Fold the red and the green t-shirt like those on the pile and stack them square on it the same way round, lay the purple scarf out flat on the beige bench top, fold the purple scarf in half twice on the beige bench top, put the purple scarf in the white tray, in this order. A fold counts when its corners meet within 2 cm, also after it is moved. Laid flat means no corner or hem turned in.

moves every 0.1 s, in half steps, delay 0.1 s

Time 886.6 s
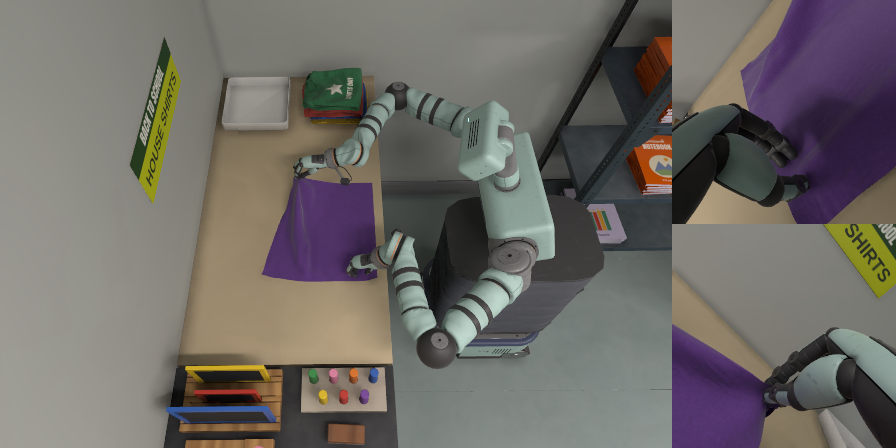C559 R467812484443582499418443500000t514534606i519543606m502538605e549790549 L515829407500600500600500497018t513477604i517447605m503445605e556777334

R506494500500500519500
R504496501500500513500
hold
hold
R503496499
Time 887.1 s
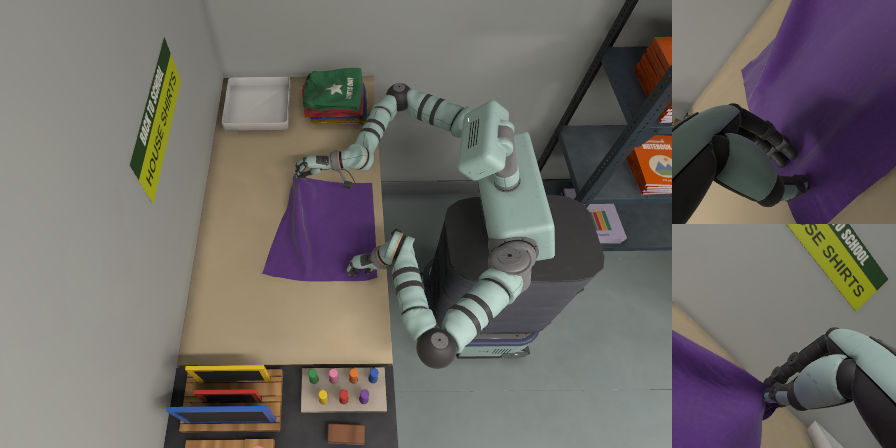C559 R467811484433574499426433500000t514535605i520543606m502538605e550793550 L515829407500600500600500497018t513477604i517447605m503445605e556777334

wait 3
R502502501
R502508501
R502510501501500503500
R503512499
R504514499
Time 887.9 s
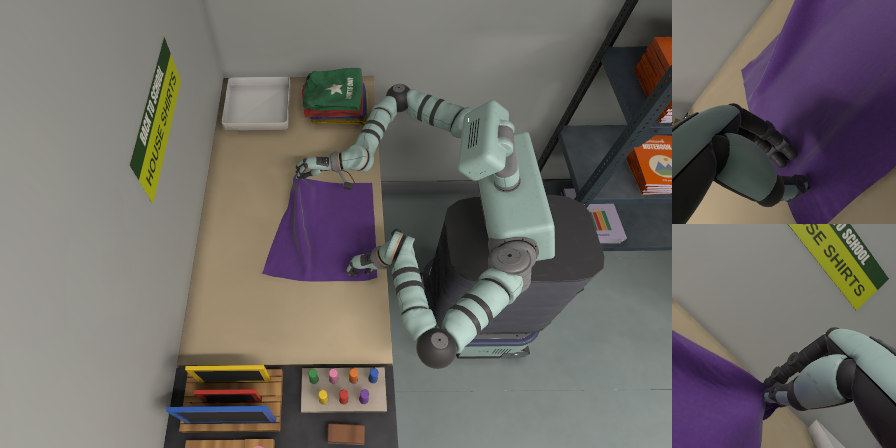C559 R467813484433574500426433499000t514535605i520543606m502538605e551794550 L515829407500600500600500497018t513477604i517447605m503445605e556777334

R504512499
R507510498501500498500
R508510496
R510510495
R512508496499500497500
